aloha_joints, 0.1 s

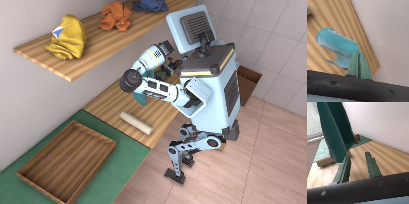R joints 52 55 -53 126 -66 11 117, 425 -68 180, 37 93 -7, 93 -37 0, 33. L joints 138 40 -75 135 83 -94 143, 418 112 383, 60 -14 -79, 56 -63 53, 2. Torso joints 398. Base. Camera -139 1115 1149, 31 -65 -69, -85 -51 10
[2.403, 0.695, -1.305, 2.364, 1.455, -1.645, 2.502, 0.02, 0.908, 0.964, -0.928, 2.200, -1.155, 0.197, 2.043, 0.30, 0.398, 0.000, 0.000, 0.000]

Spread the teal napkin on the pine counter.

[2.403, 0.695, -1.305, 2.364, 1.455, -1.645, 2.503, 0.05, 0.908, 0.964, -0.927, 2.200, -1.155, 0.197, 2.043, 0.30, 0.398, 0.000, 0.000, 0.000]
